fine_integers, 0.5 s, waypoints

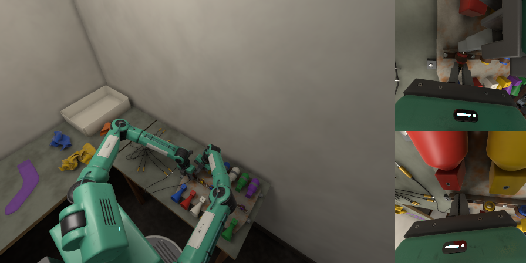R 606 132 30, -49 21 -85, 14 -94 -31, 2. L 555 128 33, 6 -31 -95, 14 -94 31, 10. Base. Camera 154 -285 1145, 48 44 -76, 69 -73 1
60583,13220,3039,-27673,-3096,6910,196,55463,12814,3265,28155,2171,479,953,0,0,0

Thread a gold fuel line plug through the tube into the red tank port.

60633,13218,3003,-27656,-3099,6936,0,55530,12768,3335,28158,2170,479,2552,1,-3,4
